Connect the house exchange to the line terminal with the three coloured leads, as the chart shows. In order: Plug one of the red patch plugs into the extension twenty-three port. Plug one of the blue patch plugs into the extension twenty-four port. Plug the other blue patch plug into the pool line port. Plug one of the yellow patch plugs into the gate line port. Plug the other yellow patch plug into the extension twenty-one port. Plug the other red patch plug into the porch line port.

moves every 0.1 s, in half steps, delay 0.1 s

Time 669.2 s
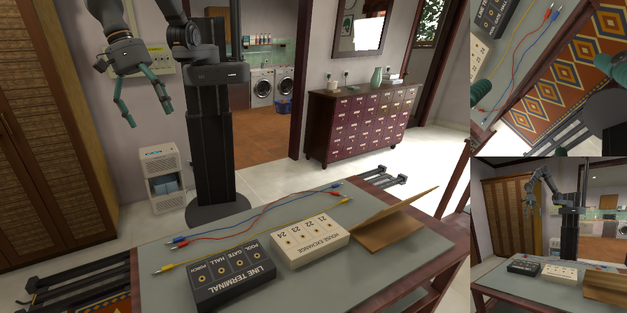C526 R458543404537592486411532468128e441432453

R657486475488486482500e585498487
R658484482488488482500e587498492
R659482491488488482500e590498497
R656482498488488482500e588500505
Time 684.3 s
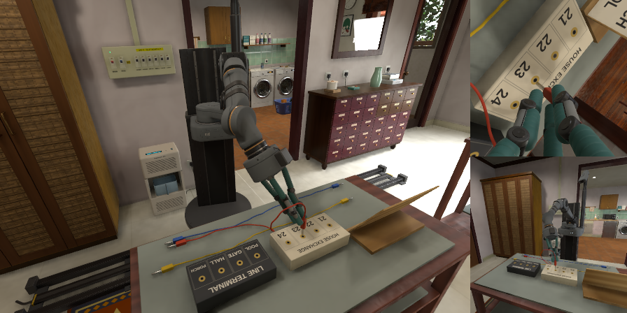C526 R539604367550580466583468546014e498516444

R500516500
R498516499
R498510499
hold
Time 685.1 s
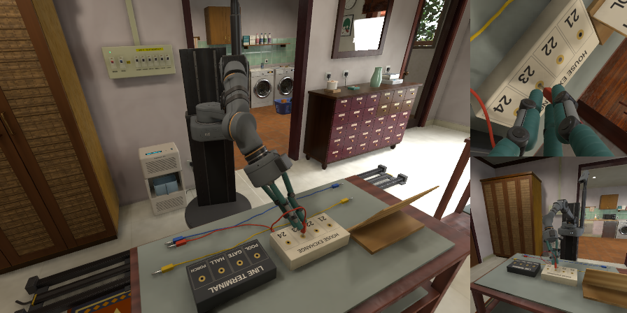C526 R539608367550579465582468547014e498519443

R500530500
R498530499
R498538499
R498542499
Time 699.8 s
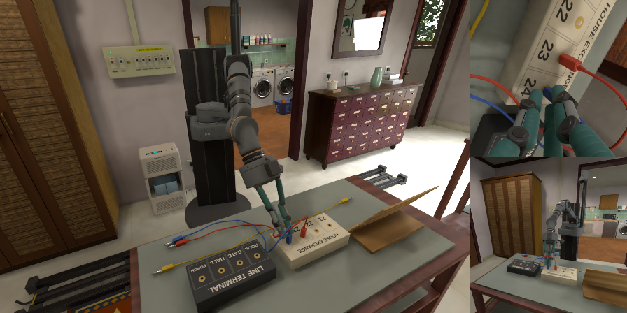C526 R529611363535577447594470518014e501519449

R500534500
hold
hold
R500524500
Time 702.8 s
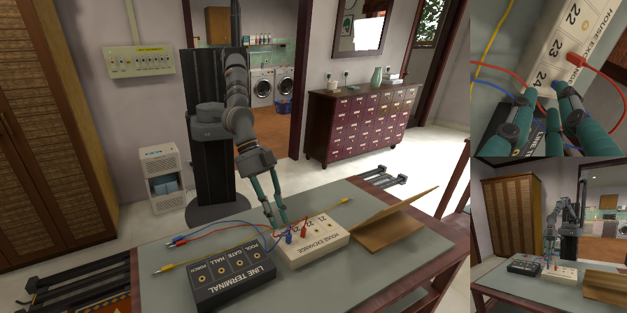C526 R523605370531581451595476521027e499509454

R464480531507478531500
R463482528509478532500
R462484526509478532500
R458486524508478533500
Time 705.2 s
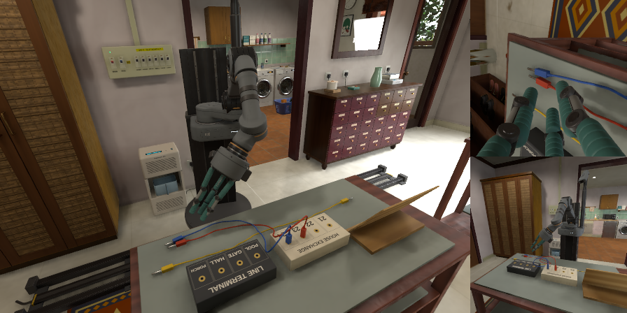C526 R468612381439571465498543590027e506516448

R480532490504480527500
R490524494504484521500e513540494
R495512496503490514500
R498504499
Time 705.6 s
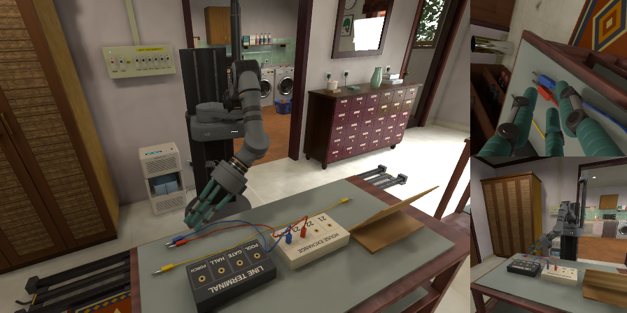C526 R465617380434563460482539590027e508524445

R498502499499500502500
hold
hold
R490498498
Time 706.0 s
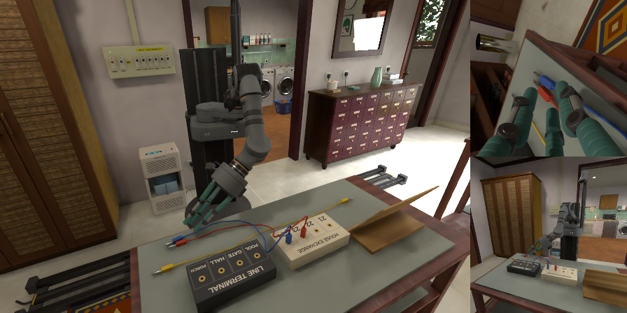C526 R465617380433562459481539590027e509524445

R480498496
R469500492
R466502488
R466508488
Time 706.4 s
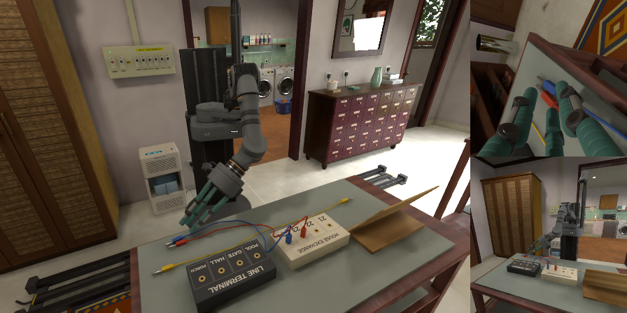C526 R460617378433562459481539590027e505524444

R471514491
R483516493499500502500
R493512497
R497506503
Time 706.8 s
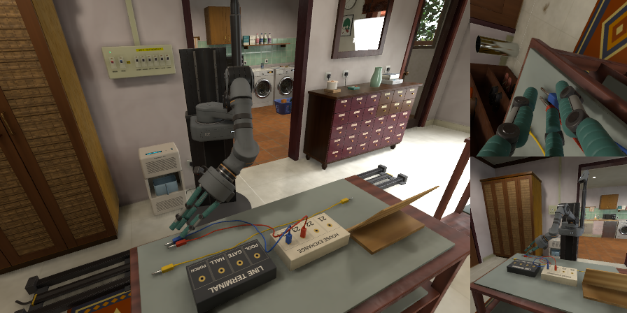C526 R455619376432561459481539590027e502527442

R493506506
R495510507
R495514507
R495518507
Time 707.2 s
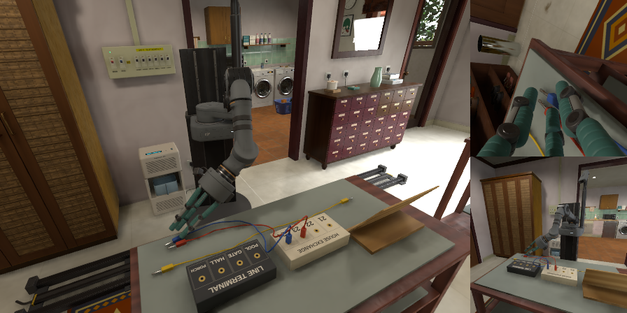C526 R455620377432560458480540589027e502527442

R493520506503502499473
R493520508504502500500
R492520510
hold
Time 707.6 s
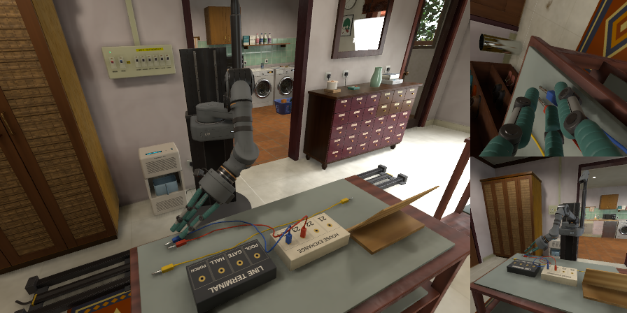C526 R455620376433560457479541589018e502528442

hold
hold
R493508508
R496500505
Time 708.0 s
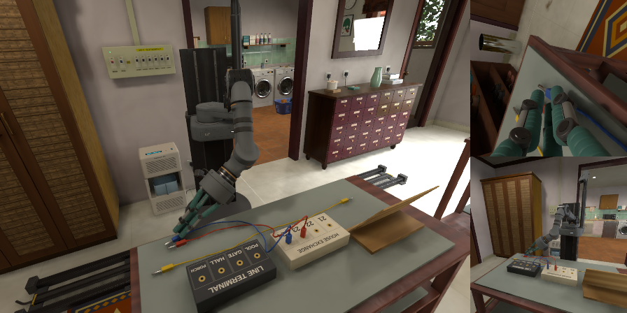C526 R455621377433560458480540589010e502528442

R496500505
R494500509
R496498511
R492500510
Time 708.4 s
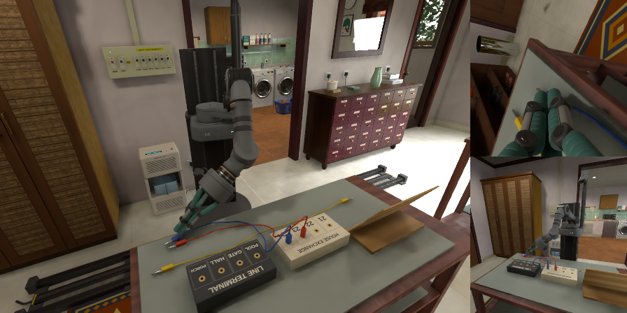C526 R454621378432561459481539590002e502527442

R495500507
hold
R499500502
hold
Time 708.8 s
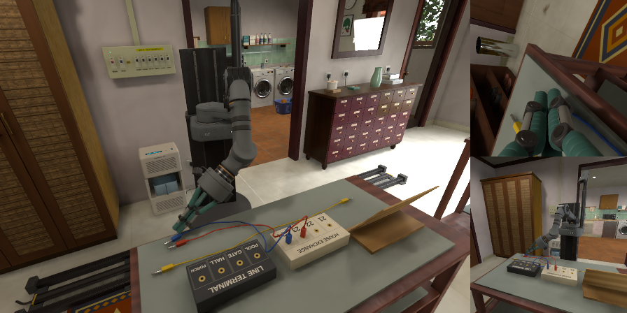C526 R453621379432561459481539590002e502527443

R500500500500500500525
R500498500
R500494500
R501492498500494500500
R504494495500486500500
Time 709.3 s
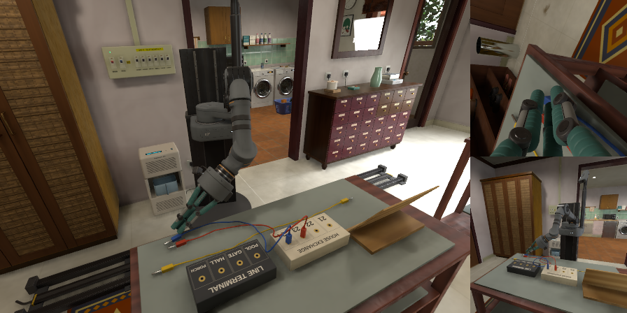C526 R453620379432561459480539590019e501525444

R506496496500480500500
R508498497501480498500
R505500498501486498500
hold
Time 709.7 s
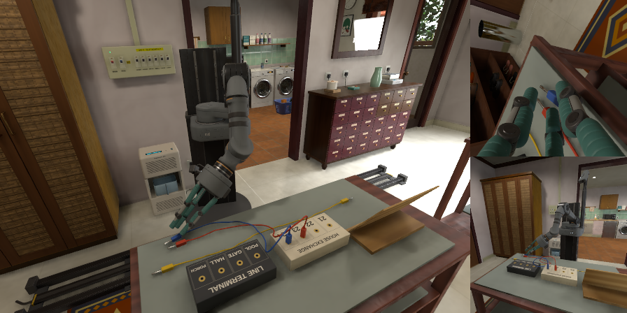C526 R455619379439562450468539586027e499523447

hold
hold
R499506497
R498512495500502500500
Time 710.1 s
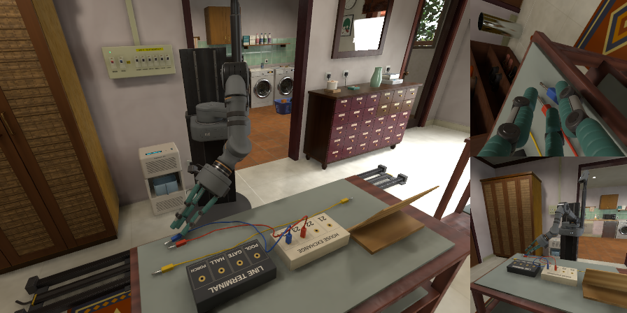C526 R455619378440562450468539586027e499524447

R496514494
R495512496
R494510498
R496508499500500500473
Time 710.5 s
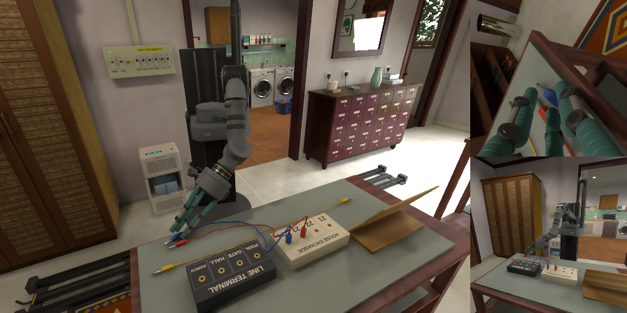C526 R454622377439562450469539587027e499526445

R499504497
hold
R501502498
hold
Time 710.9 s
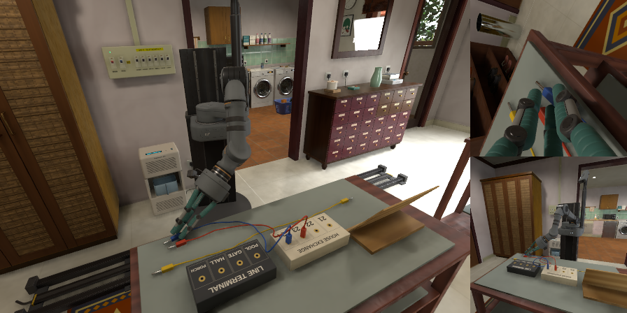C526 R454623377439562450469539587016e499527445

hold
hold
hold
R502492501
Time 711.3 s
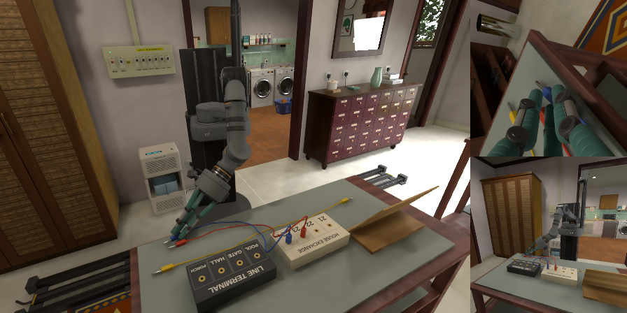C526 R454623377439562450469539587015e499527445

R502482501
R500466500500504494500
R501456498502508486500
R506450496505512476500
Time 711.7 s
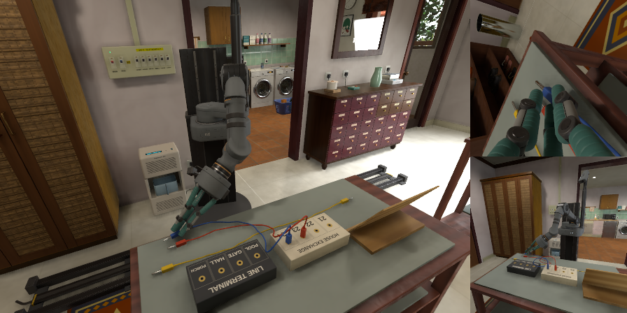C526 R454617377440564451471540587014e498520447

R509448493506514470500
R516450491504516467500
R521452491505516465500
R526456489505516465500
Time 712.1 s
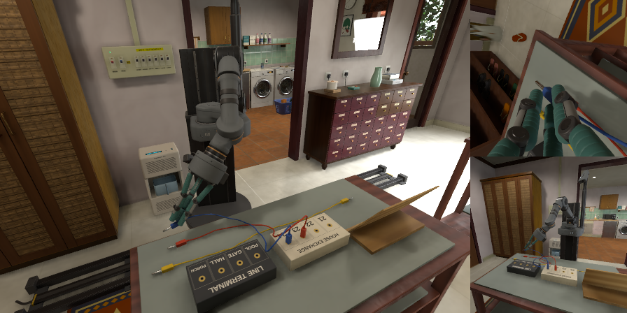C526 R457605376452578461493541591014e492507448

R529462486505516465500
R536468486505516465500
R542474487505514465500
R545478484505514465500
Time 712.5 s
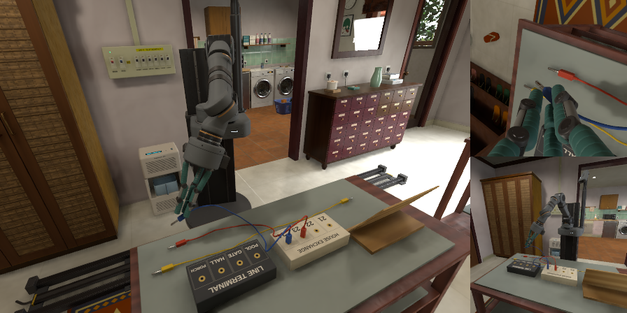C526 R465598373468590469513537592014e486502447

R545484484505516465500
R547490484506516464500
R549492485506516464500
R550494483505516465500
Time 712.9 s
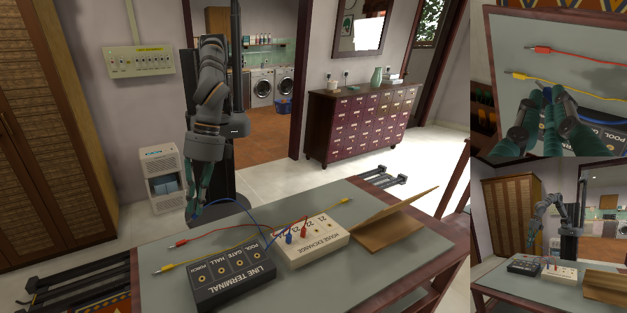C526 R475595370489596475533527591014e481504443

R548494483503516465500
R548496483503516465500
R549496481505516465500
R549496481505516465500
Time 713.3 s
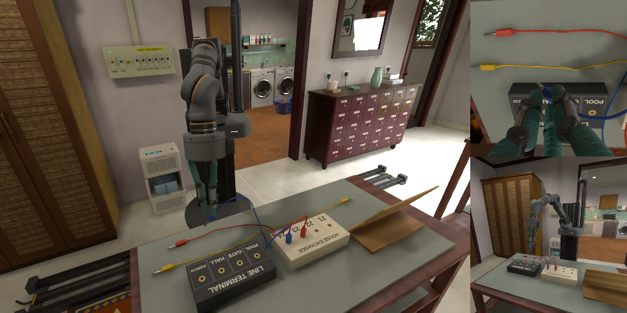C526 R484594366507597478547516587014e477507439

R547498480505516465500
R546498477505516465500
R546500476505516465500
R544502470503516465500
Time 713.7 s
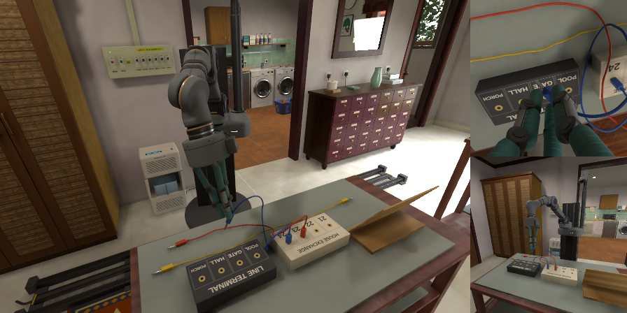C526 R494593362528594480559500581014e473512433

R541504467503516467500
R535514467503516467500
R532524468504516467500
R524532473502514473500
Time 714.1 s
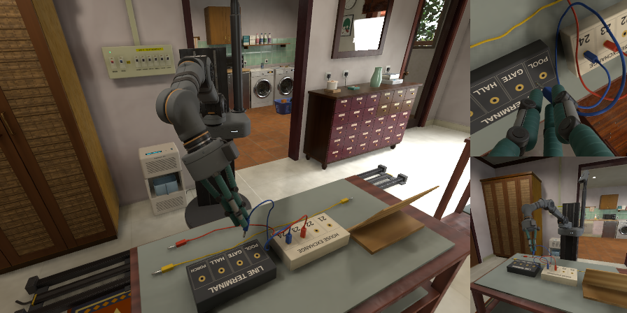C526 R504596354550584478566479572014e469520428

R516536483502510479500
R509530493
R503520497500502496500
R503510499
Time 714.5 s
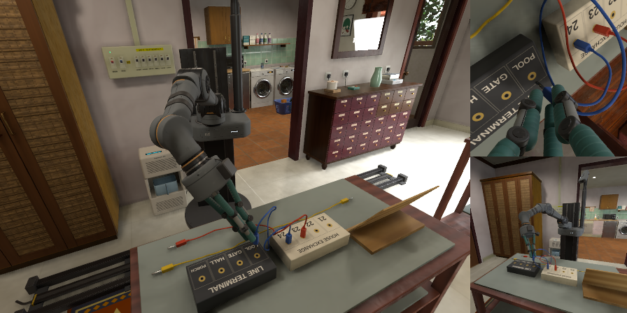C526 R506602351557579476567472569014e468525425

hold
hold
hold
R502504501
R502508501
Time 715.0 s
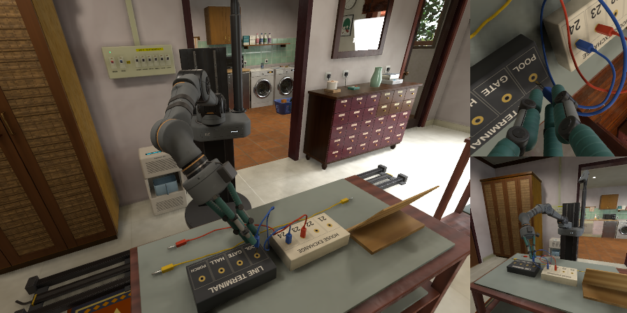C526 R507603351557578476567472569014e468526425

R502512501
R499514502
R499518502
R500518500
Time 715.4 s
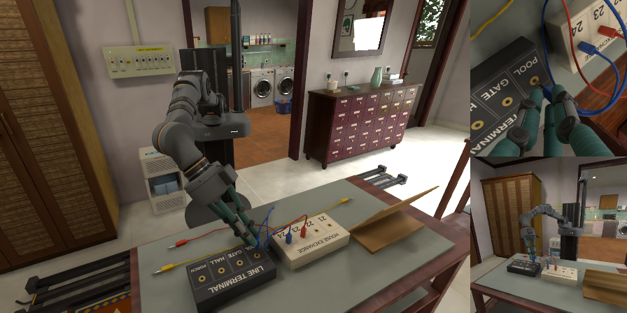C526 R507605352557578476567472569014e468527425

R500512500
hold
hold
R500508500
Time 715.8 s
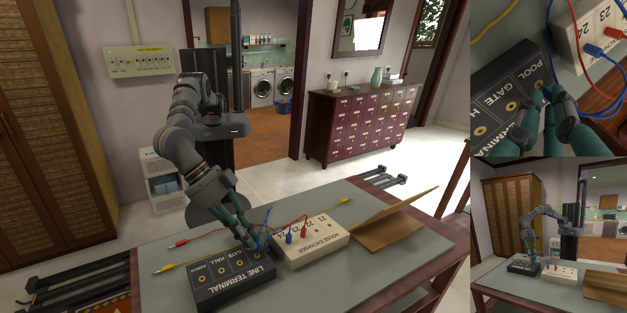C526 R507607352557578476567472569014e468527424

R500516500
R500524500
R500528500
R500530500
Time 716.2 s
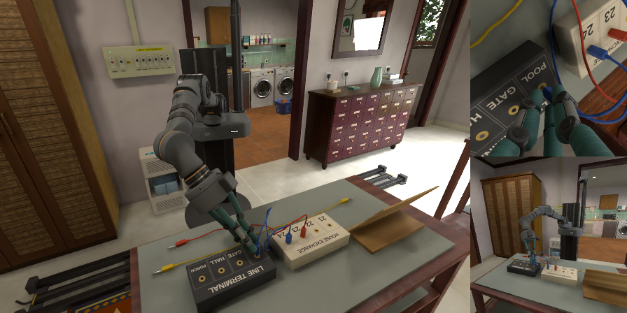C526 R507610352558578475567472569014e468529424

R500534500
R502530501
R500532500
hold
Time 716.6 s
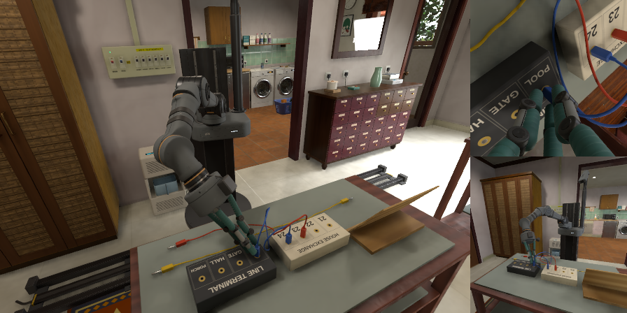C526 R507611352559577475567471569014e467531423

hold
R502522501
R502512501
R502504501
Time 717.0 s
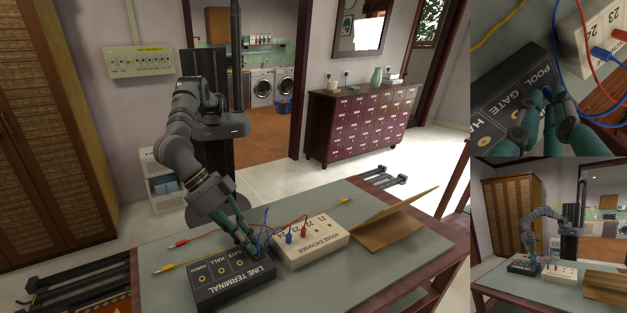C526 R507611352558578476567472569014e468530423

R502496501
hold
R500496500
hold
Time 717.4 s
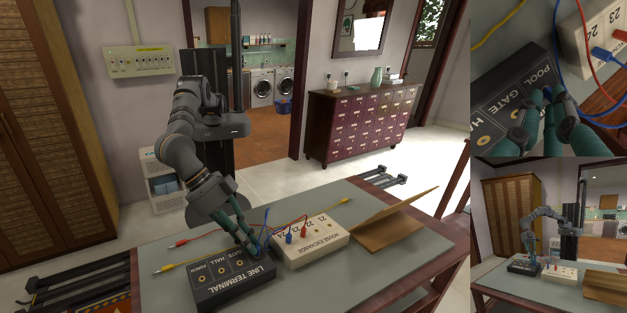C526 R507611351557578476567472569014e468530423

hold
R499496502500500500513
hold
hold
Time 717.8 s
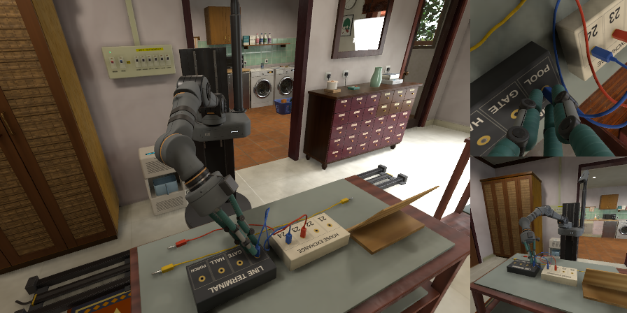C526 R507611352557578476567472569019e468529423

hold
hold
hold
R497498501
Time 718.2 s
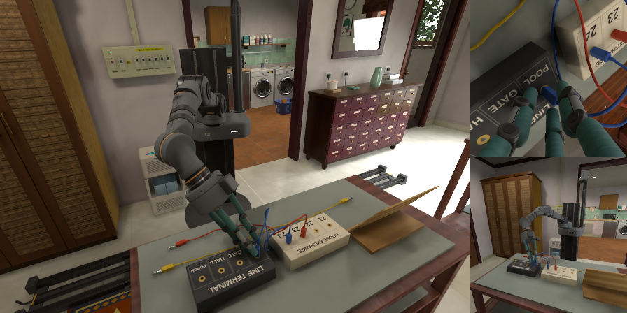C526 R507610352557578476567472569027e468529424

R493496501
R483492504
R475488509501500503500
R470482511501498509500
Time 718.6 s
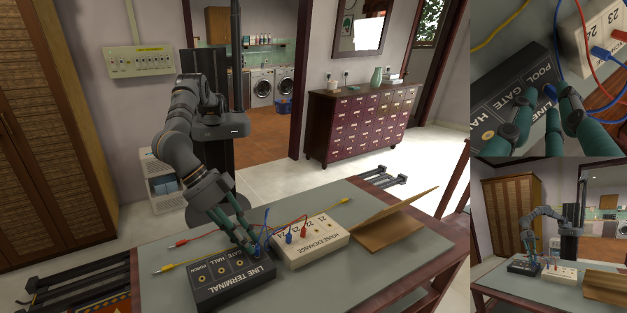C526 R503608353556579476567473569027e466527424

R468478511500494517500
R467480513500490526500
R466480510500488532500
R467480508499488534500
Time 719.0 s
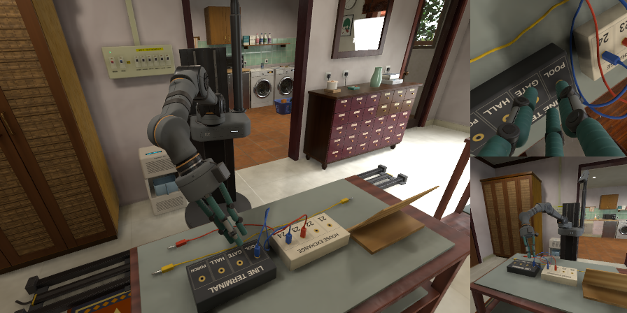C526 R496604355544587479567484573027e468522427

R468480511498486536500
R466482510500486537500
R468482511500486537500
R467486508500488537500
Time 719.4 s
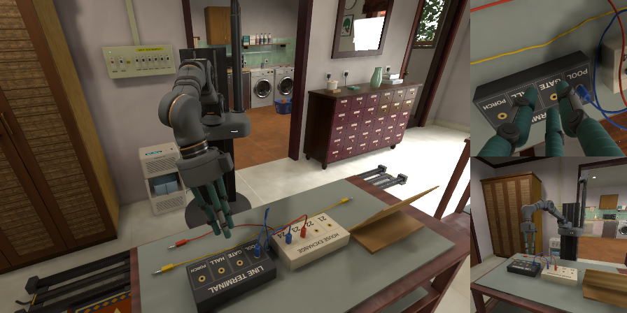C526 R488600357518597482560504580027e472518429

R467488508500488537500
R463490507500486537500
R463494507498486536500
R466502504498488536500
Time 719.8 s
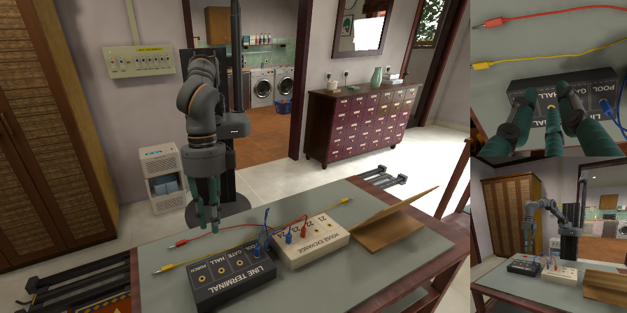C526 R480598359494598482549519585027e478517430

R468512500500488537500
R469520496500488537500
R473524493500486537500
R476526495500486537500
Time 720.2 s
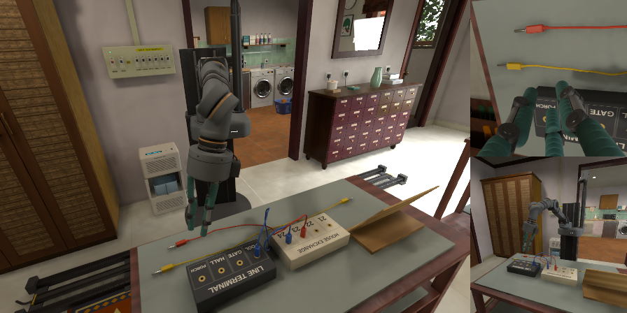C526 R474601358473594481536528589027e485519430

R479530494498486536500
R480532492498488536500
R480532492498488536500
R482534491498488536500
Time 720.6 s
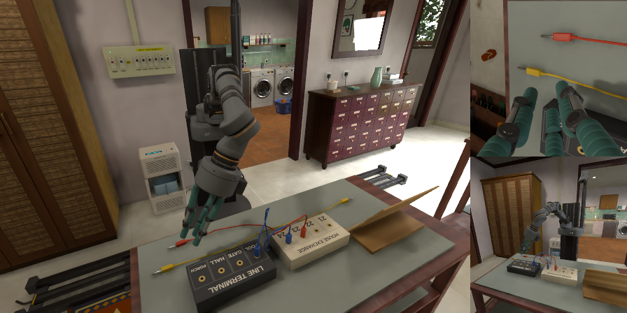C526 R469608357451584477519536591027e492525428

R484534491498486536500
R483534493498486536500
R485532494498488536500
R489526496499490530500
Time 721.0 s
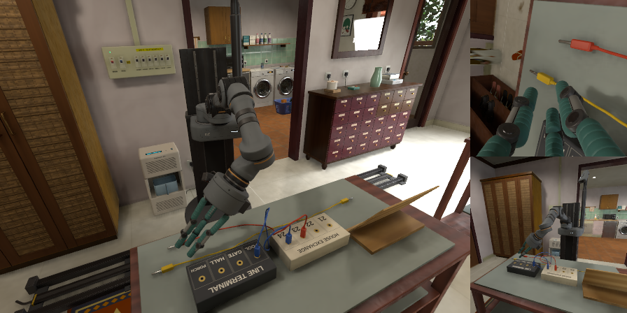C526 R465615355434569471500539592027e500535426

R495516496500492522500
R496508499500496511500
hold
R500502500499500502500
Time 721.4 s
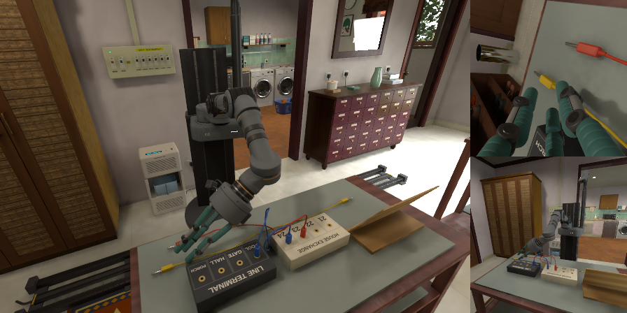C526 R464617354428562468492539592027e502540426

R500500500
hold
R494500498
R487504495
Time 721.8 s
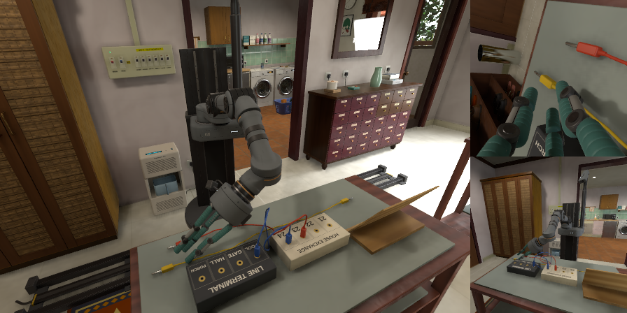C526 R464617354428561468492539592027e502540426

R478508491
R470512488
R468516487
R470518488
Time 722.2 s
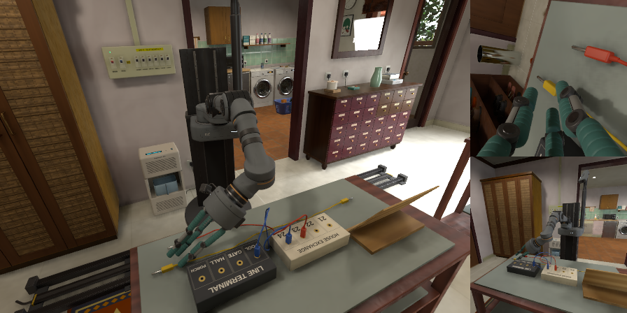C526 R458619352428561468492539592027e498543424

R478516489
R488512493
R497508497500498500473
R500506500
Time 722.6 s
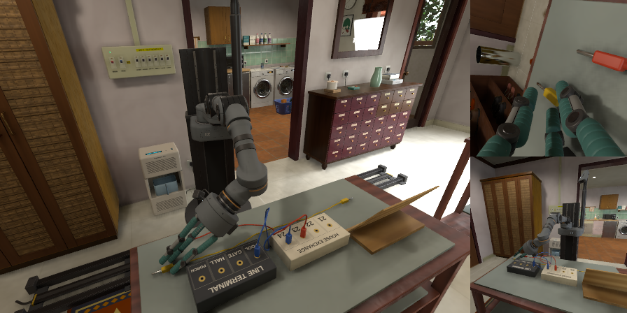C526 R455622350428561467491539592026e496545423

R500504500500500500500
hold
R500500500
hold
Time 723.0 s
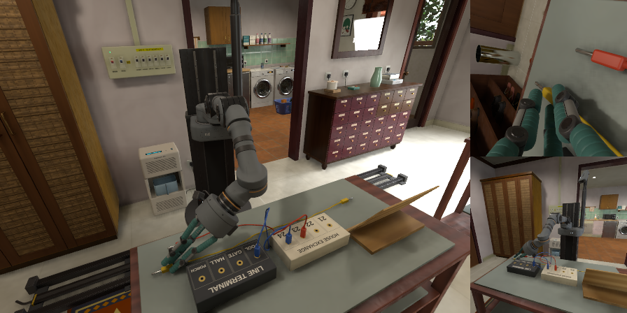C526 R455623351428561468492539592015e496546423

hold
hold
R500492500
R500484500
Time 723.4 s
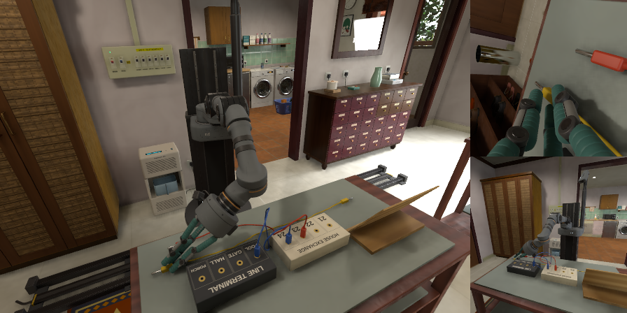C526 R455622350428561468492539592014e496545423

R500470500499504493500
R501460503498510484500
R501454503497516475500e483458510
R503454503495518470500
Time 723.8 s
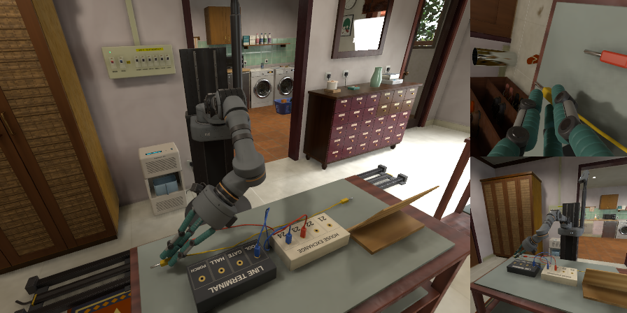C526 R455614351433568471502541591014e494538424

R507454505494518467500
R508454507494520467500
R510456508494520467500
R518460509494518465500
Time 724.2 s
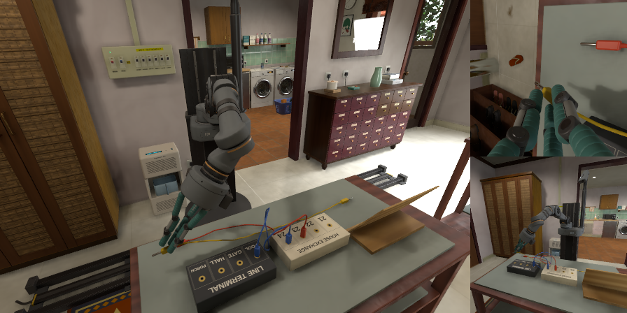C526 R458604352449583476527542586014e488528426

R522462511494518465500
R524466514494520467500
R530474516496520468500
R534480518496520466500
